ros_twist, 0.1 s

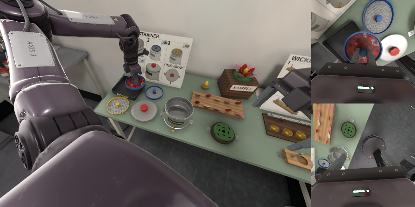R 414 -81 317, -1 0 -100, -64 -77 0, 110. L 441 483 113, 0 -1 -100, -33 -95 1, 21. Camera 112 51 581, 47 39 -79, 64 -77 0

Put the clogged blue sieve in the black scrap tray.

right_twist: {linear: {x: 0.000, y: 0.000, z: 0.000}, angular: {x: 0.00, y: 0.00, z: 0.00}}
right_gripper: {position: 0.110}
left_twist: {linear: {x: -0.003, y: 0.186, z: -0.109}, angular: {x: 0.00, y: 0.00, z: 0.00}}
left_gripper: {position: 0.013}
